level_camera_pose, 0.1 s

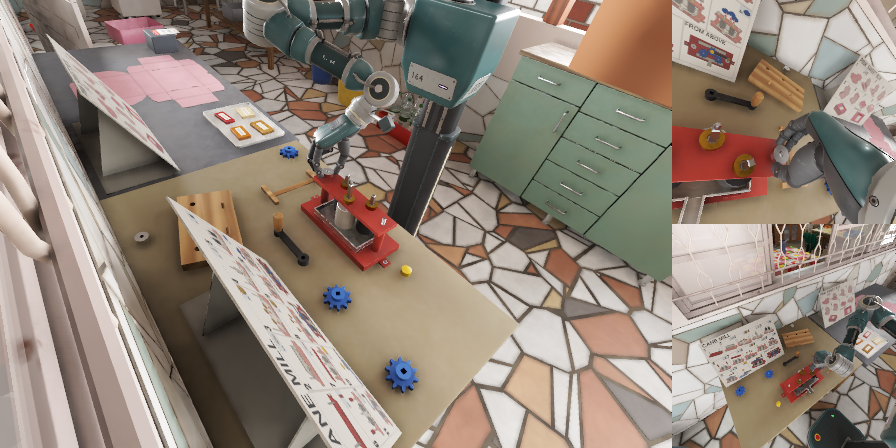R 32 471 655, 0 100 -1, -97 0 -23, 23, tips 14 27 124, 24 66 125, 5 64 125, -10 43 56, -22 42 51. Base. Camera 592, 8 71 70, 99 -11 0
R508618414500600499403500477023t500500500i500500500m500500500r500500500l500500500 B500500500

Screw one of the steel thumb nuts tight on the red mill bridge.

R508618414500600499403500477025t501499500i500502500m500502500
